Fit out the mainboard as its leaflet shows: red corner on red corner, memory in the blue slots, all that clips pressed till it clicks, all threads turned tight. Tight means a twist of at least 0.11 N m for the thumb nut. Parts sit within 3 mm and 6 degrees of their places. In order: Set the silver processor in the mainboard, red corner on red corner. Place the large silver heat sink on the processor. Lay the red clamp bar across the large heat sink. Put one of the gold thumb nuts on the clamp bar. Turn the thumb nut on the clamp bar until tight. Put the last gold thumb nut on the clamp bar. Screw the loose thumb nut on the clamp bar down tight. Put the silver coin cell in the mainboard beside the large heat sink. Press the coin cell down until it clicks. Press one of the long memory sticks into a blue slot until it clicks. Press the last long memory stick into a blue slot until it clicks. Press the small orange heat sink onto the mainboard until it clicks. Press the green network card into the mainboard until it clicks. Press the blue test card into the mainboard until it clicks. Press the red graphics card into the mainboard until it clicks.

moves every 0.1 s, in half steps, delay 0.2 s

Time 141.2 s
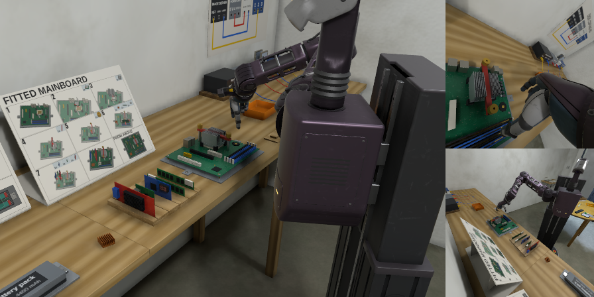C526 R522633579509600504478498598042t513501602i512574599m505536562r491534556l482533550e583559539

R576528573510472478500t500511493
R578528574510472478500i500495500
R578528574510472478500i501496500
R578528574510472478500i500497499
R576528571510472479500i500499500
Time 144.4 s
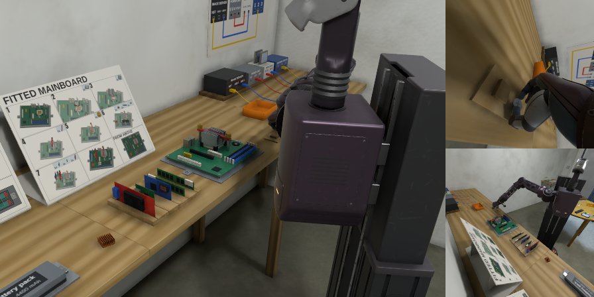C526 R563658618537587533433500575007t514524591i515551592m505536562r492534555l482533550e583574543

Rt501507496i502493495m500500497r500500497l501500498
Rt501509497i502492496
Rt501509496i501491496m500500497l501500498
Rm500500497r500500498l500500498
R498494498r500500498l500500498
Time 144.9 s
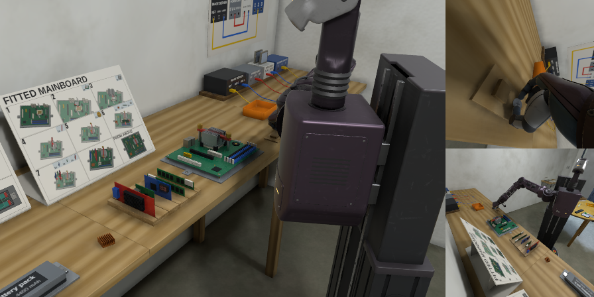C526 R563658618537587533433500575007t515524591i516551592m505536559r492534553l483533548e583574543

R498486498m500500497r500500498l500500498
R498478498
R498470498m500500498r500500498l500501498
R498474498m500500498r500500498
hold
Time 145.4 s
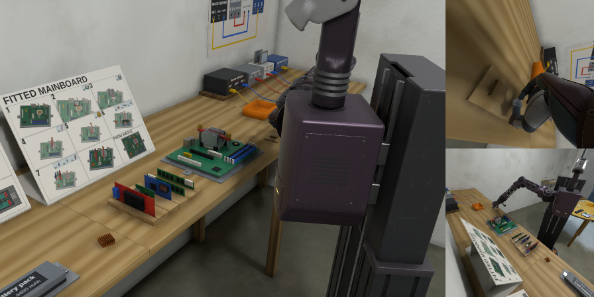C526 R563655618537587533433500575007t515524591i515551592m505537555r492533550l482533545e583570542

R498496500
Rm500501499r500501499l500501499
R498498498
R493498493500504500500
R470494474496516509500
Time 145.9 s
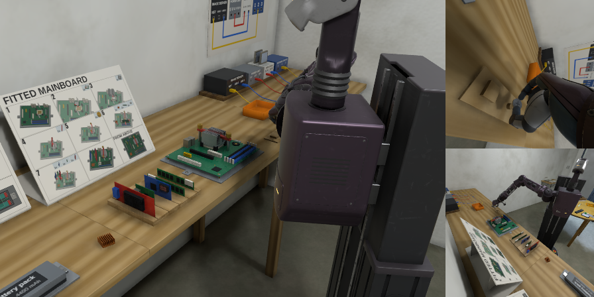C526 R563653619537587533433500575008t515524591i515551592m505537553r492534548l482534544e583569542

R443492455492528519500r500501499l500501499
R428490442492536523500
R424492437491540525500
R422492437491540527500
R422492437491540527500r499501500
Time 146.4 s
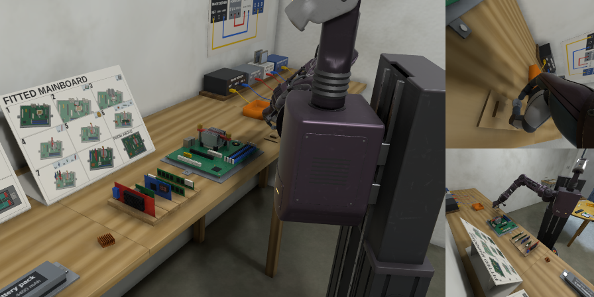C526 R552652609531593522450496587008t515524591i515551592m505538553r492535547l482535543e584567541

R422492437491540525500
R422494437491540525500
R420496436491540527500
R426500439491538525500
R442514450492530521500
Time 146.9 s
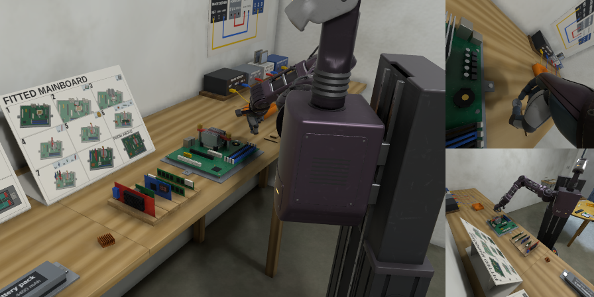C526 R530650591511599505489496599008t515524591i515551592m505538553r491536547l481535542e582571543

R458526464493522515500
R479522482
hold
R500500498500500500500
R500500498
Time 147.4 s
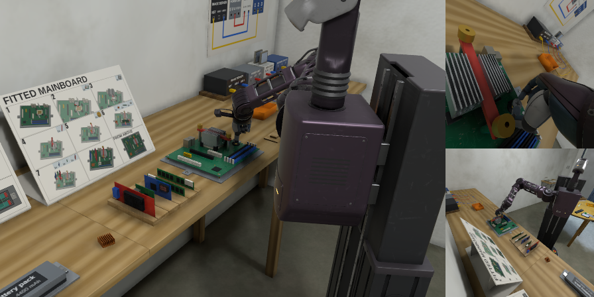C526 R520654583500600500506500600008t515524591i515551592m505538553r491536547l481535542e576575546

hold
hold
hold
R500502498
R500504498
R500506498
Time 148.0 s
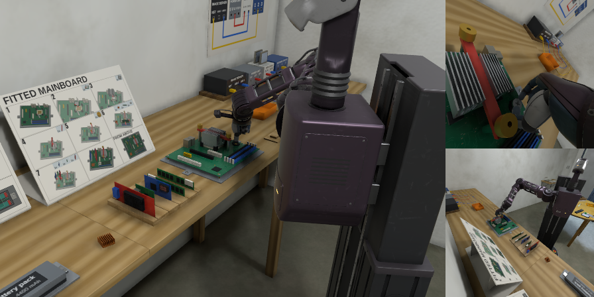C526 R521655583500600500506500600008t515524591i515551592m505538553r491536547l481535542e576575546

R500508498
hold
hold
hold
Rt500505498i501495498
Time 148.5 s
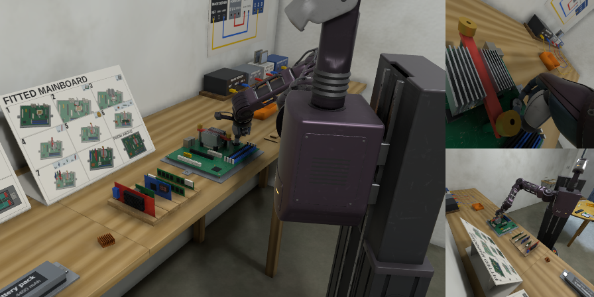C526 R521656583500600500506500600008t515524591i515551592m505538553r491536547l481535542e576576546

Rt501500500i500499500
Rt500498500i500502500
Rt500495500i500505500
Rt499494501i499508500m500499502r500500501l500500501
Rt499498500m500500505r500499504l501498503
Ri499503499m500500505r500499503l501498505
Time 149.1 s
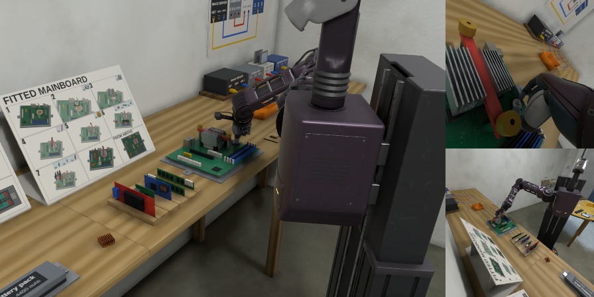C526 R521656583500600500506500600012t515521591i515554592m505538553r491536547l481536543e576576546

Rm500500505r500499505l500499503
R498494498t500501499m500500504r500500503l501498503
R498486498m500500504l501499502
R498482498r500500502l501499502
hold
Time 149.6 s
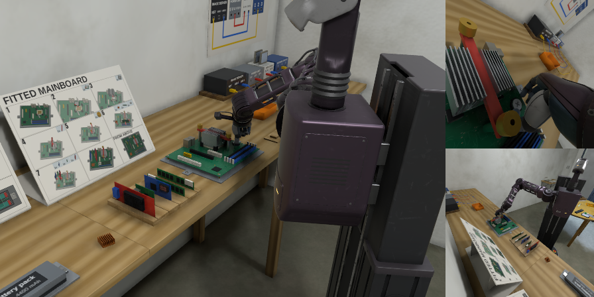C526 R521655583500600500506500600015t514520591i514559591m505537560r491535553l482533548e576575546

R500496498l500500501
Rr500500501
hold
Rt501505500i501495500r500499501
hold
Ri501495500
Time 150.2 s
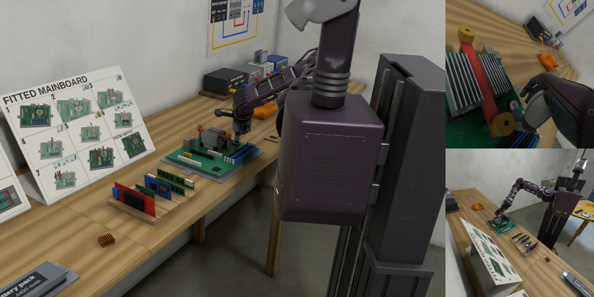C526 R521654583500600500506500600012t514523590i514556591m505537562r491534555l482532550e577575546

Ri500495500
Ri500495500
Rt500501500i500495500
Rt500502500i501496500
Rt500503500
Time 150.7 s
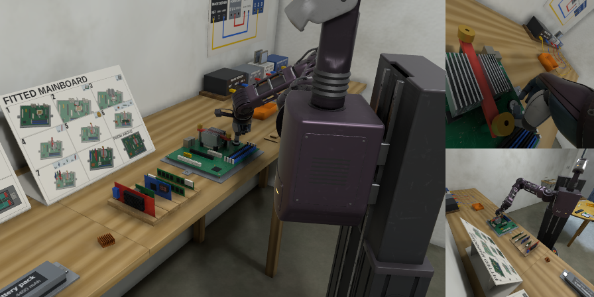C526 R521654583500600500506500600005t515526590i515550592m505537562r491534556l482532550e577575546

Rt500503500i500498500
Rt500504500
Rt500502500
Rt500502499i501497499r500500499
R498500498t500502500i500499500r501500500
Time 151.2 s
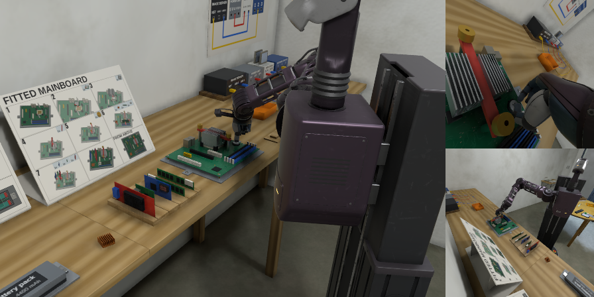C526 R521654583500600500506500600000t515530590i515547592m505537562r491534556l482532550e577575546

R499506496t500502499i500497499
R499512496t500501500i500501500
R499516496r499500500
R498516498i500502501r499500500e495512503
R498516498
